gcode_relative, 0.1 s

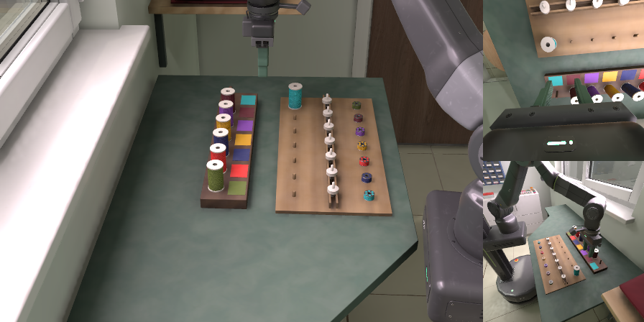R 523 -456 128, 0 1 -100, -11 99 1, 43. Camera 308 893 813, 16 -81 -57, -98 -18 -2

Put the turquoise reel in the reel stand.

G91 G1 X-17.9 Y-10.0 Z-5.5
